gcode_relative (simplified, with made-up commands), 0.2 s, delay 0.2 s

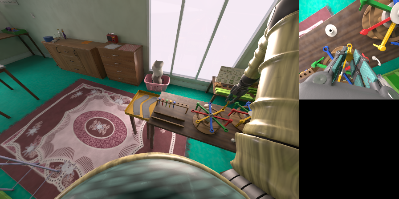R 608 -760 256, 1 -1 -100, -96 -29 -1, 20. Base. Head -8 46. Camera 130 -12 871, 69 -9 -72, -14 -99 0

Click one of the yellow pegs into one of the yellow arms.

G91 G1 X0.1 Y-0.9 Z-7.2 A0.0 B0.0 C0.0 S0.3
